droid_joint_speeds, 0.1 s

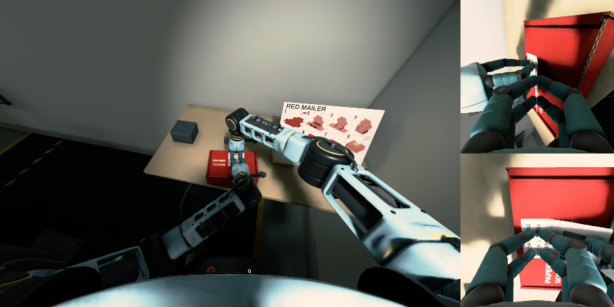R joints 70 2 -84 47 69 -78 -134, 569 -27 88, 4 0 -100, -100 2 -4, 5, tips 19 -11 131, 19 10 130, -19 11 131, -19 -11 131. L joints 14 -2 -56 93 -39 -78 63, 496 -28 110, 81 11 -58, -58 -3 -81, 0, tips 19 6 130, 19 -6 131, -19 -6 130, -19 5 130. Torso joints 775. Base. Head 0 52. Camera 127 -1 668, 61 0 -79, 0 -100 0

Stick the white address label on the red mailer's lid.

[-0.02, -0.03, 0.00, -0.09, 0.00, 0.03, -0.05, 0.95, 0.000, 0.000, 0.000, 0.000, 0.000, 0.000, 0.000, 0.000, 0.000, 0.000, 0.000, 0.000, 0.01, 0.00, 0.01, -0.02, 0.01, 0.01, 0.00, 1.00, 0.000, 0.000, 0.000, 0.000, 0.000, 0.000, 0.000, 0.000, 0.000, 0.000, 0.000, 0.000, -0.001, 0.000, 0.000, 0.00, 0.00, 0.00]
